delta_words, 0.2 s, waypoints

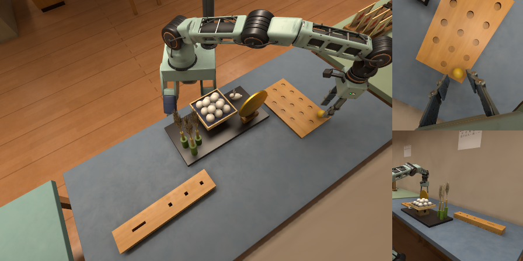R 497 697 459, -1 100 0, 21 0 98, 52. Base. Camera 772, -7 88 47, 100 8 0

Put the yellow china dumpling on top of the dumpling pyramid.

R right 0 tipaway 0 B500500500
